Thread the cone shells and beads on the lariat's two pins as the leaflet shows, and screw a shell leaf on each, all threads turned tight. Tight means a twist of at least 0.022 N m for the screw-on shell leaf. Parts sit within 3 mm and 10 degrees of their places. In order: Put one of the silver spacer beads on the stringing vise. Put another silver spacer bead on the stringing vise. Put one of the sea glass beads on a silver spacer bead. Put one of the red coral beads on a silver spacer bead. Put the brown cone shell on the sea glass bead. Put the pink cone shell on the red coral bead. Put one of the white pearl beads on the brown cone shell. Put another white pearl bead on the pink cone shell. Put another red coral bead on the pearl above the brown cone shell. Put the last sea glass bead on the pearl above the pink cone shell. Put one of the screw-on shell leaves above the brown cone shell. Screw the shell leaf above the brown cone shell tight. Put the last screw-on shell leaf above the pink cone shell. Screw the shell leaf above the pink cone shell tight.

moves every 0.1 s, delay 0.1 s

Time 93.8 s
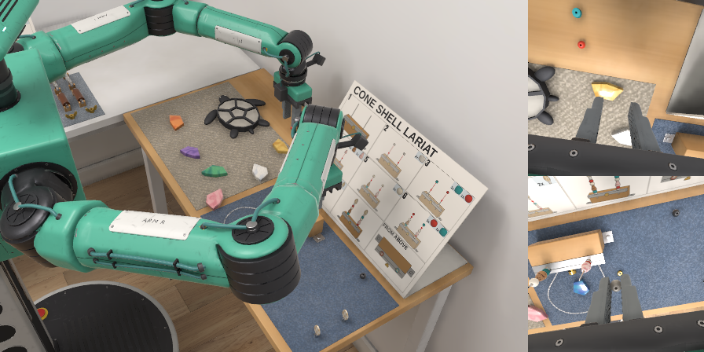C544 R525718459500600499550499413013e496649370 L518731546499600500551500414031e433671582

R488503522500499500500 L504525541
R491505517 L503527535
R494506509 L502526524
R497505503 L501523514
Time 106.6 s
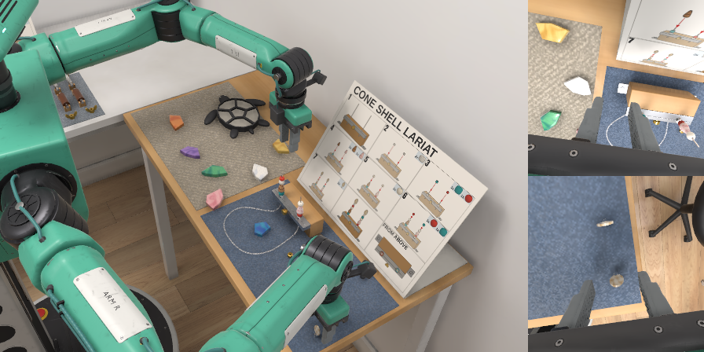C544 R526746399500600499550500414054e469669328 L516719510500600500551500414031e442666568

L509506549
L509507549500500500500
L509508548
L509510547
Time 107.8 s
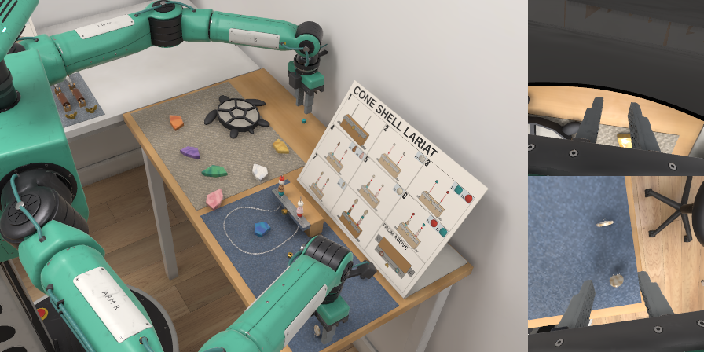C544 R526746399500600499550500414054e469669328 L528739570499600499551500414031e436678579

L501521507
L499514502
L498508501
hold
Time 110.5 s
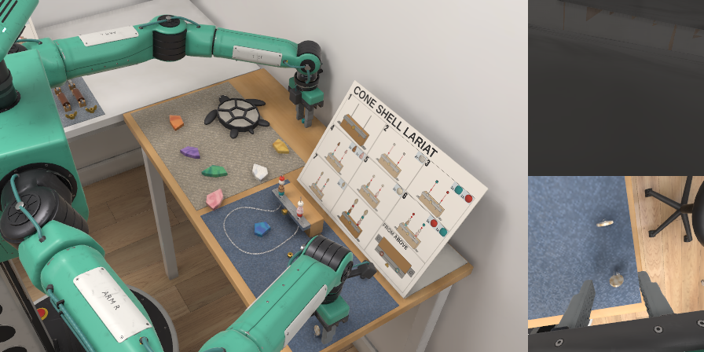C544 R526746399500600499550500414054e469669328 L529754574500600500551500414031e437686576

hold
hold
L498495500
L497489499
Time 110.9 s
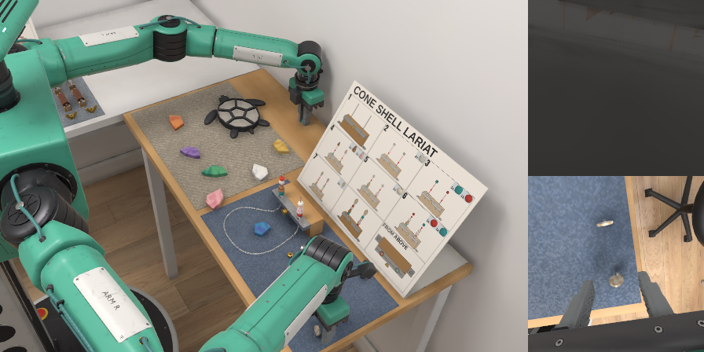C544 R526746399500600499550500414054e469669328 L530754574500600500551500414012e437686576

L495480494
L490471486
L487466476
L485466466
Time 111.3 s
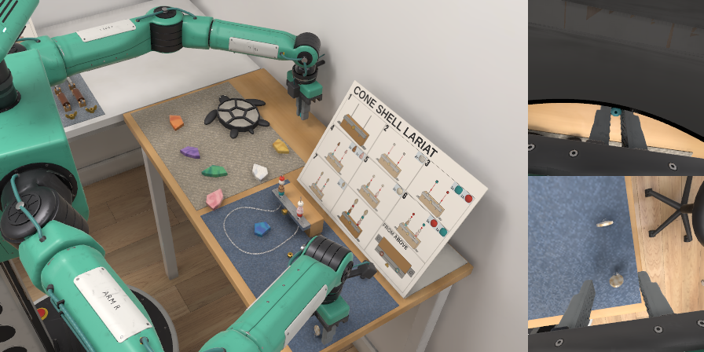C544 R526746399500600499550500414054e469669328 L527744569500600500551500414012e435681579

L485471459
L485475455
L486478453
L487480452
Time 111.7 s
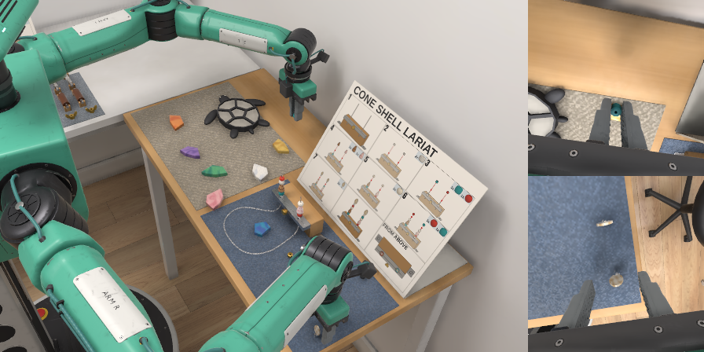C544 R526746399500600500550500414054e469669328 L521732551500600501551500414012e433675582

L489482451
L491484449
L492486450
L493487450
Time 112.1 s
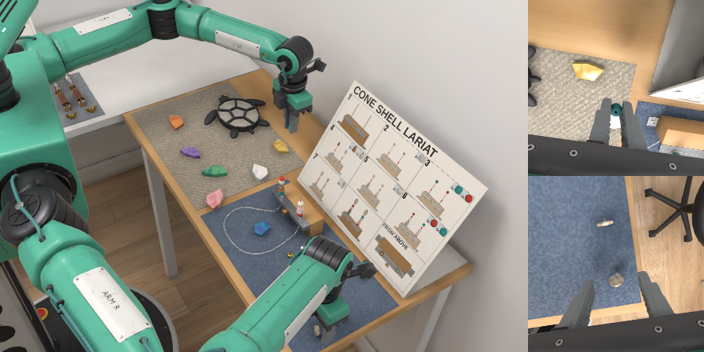C544 R526746399500600499550500414054e469669328 L517725528500600500551501414012e437670577

L494488449
L495489448
L497490449
L498491448
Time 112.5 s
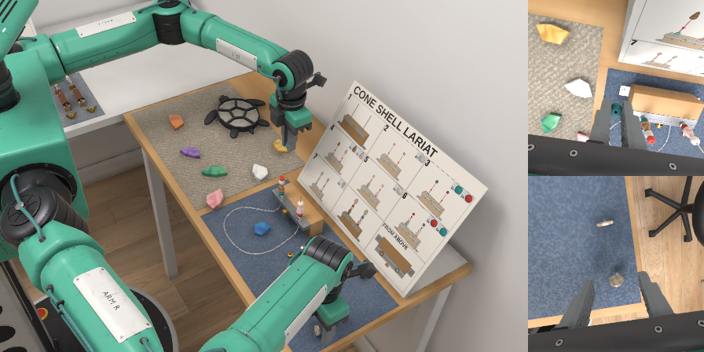C544 R526746399500600499550500414054e469669328 L515720505500600500551501414012e443668567

L500493449
L503495451
L505497455
L506499462
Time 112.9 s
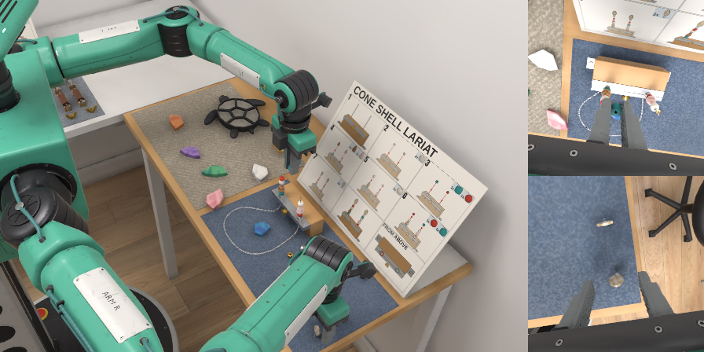C544 R526746399500600499550500414054e469669328 L516718483499600500551501414012e450666550

L507501470
L508504479
L507506487
L504506493
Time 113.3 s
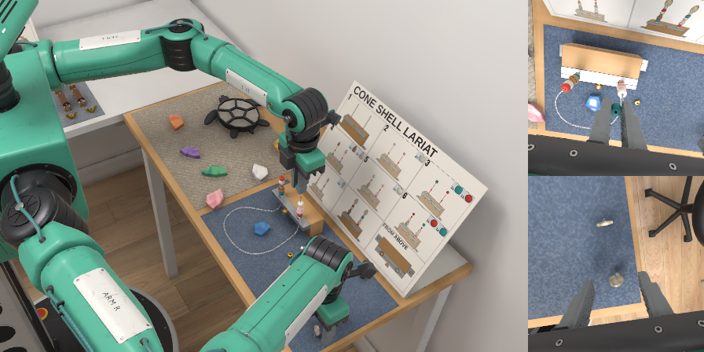C544 R526746399500600499550500414054e469669328 L520719470499600500551501414012e453666536

L501503498
hold
hold
hold
L498500500
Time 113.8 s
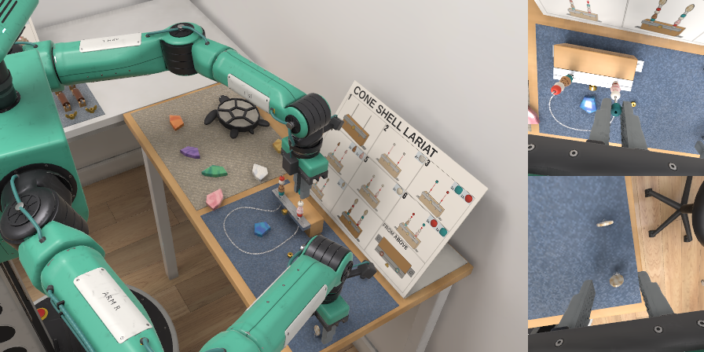C544 R526746399500600499550500414054e469669328 L521721469500600500551500414012e454668534

L498501501
L499503501
L499504501
L498504501
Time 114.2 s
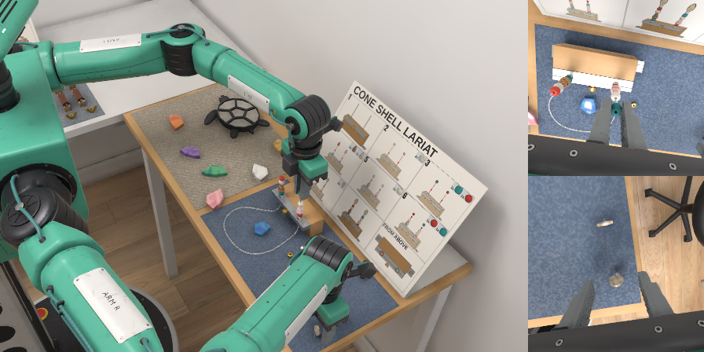C544 R526746399500600499550500414054e469669328 L521722469500600500551500414012e454668534

L498504501
L499504500
L499505500
L498504501
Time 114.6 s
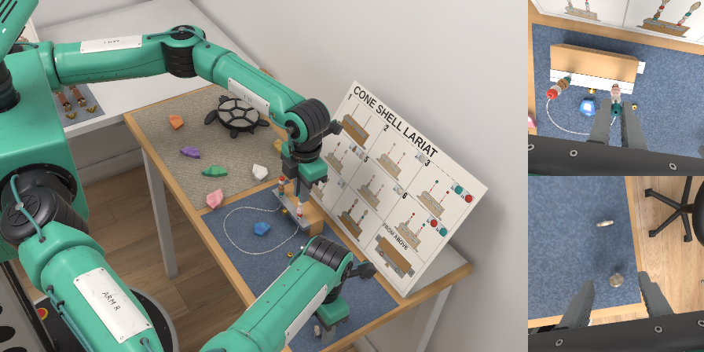C544 R526746399500600499550500414054e469669328 L521724469500600500551500414012e454669534

L498504501
L499504501
L499504500
L499503500
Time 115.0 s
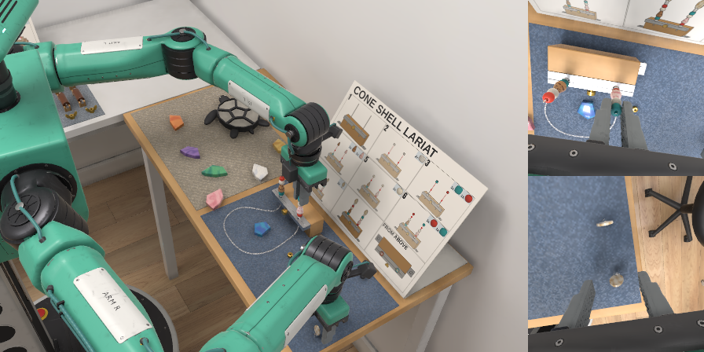C544 R526746399500600499550500414054e469669328 L521727469500600500551500414012e454671534

hold
L498500501
hold
hold
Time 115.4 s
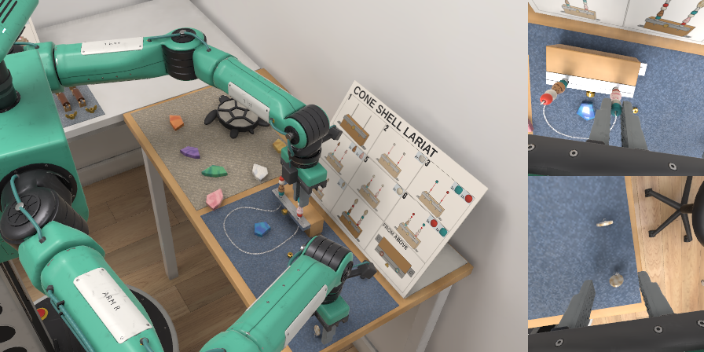C544 R526746399500600499550500414054e469669328 L521728469500600500551500414012e454671534

hold
R500501500
R500503500
R499504501
R499503501
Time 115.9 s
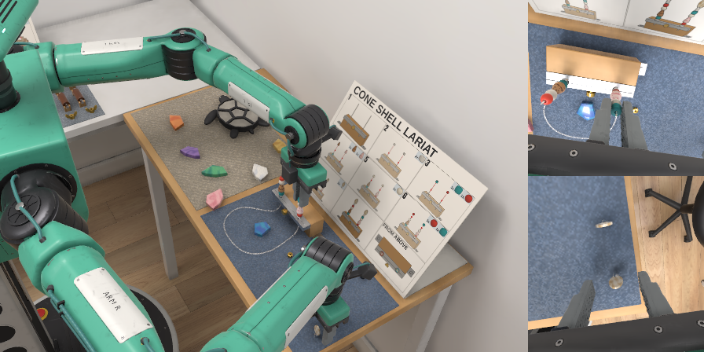C544 R526747399500600499550500414054e470670329 L521728469500600500551500414012e454671534

R499504500
R499504500
R499504500
R499504500
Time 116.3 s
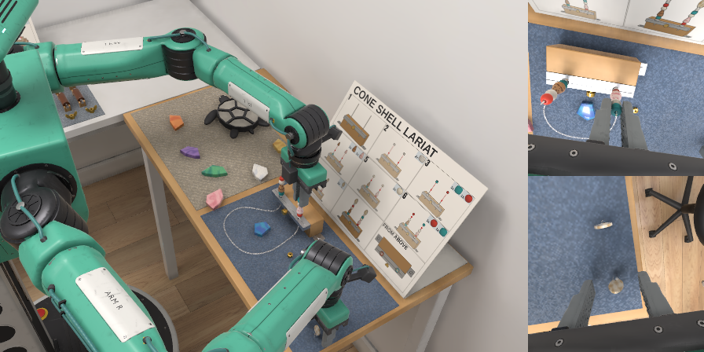C544 R526749399500600499550500414054e470670329 L521728469500600500551500414012e454671534

R499504500
R499504501
R499504501
R499504501
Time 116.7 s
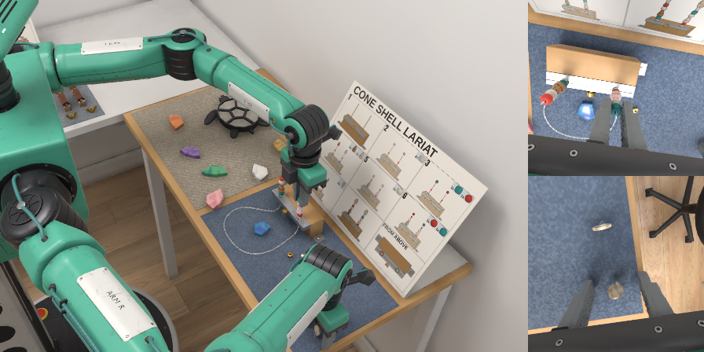C544 R526752399500600499550500414054e471670329 L521728469500600500551500414012e454671534

R498504500
R498504500
R499504500
R499499500
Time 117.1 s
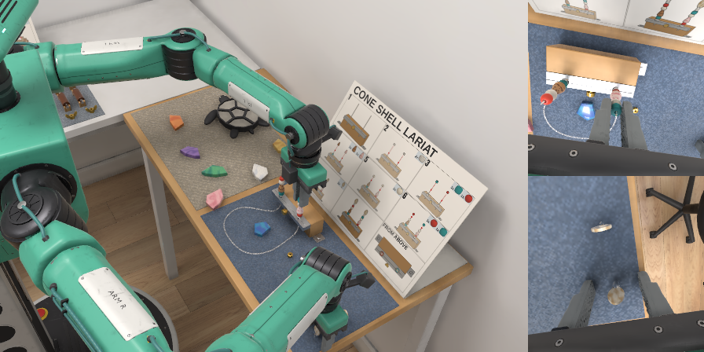C544 R526754399500600500550500414054e471671330 L521727469500600500551500414012e454671534

hold
hold
hold
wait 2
R499499501500500500460 L499499501500500500519
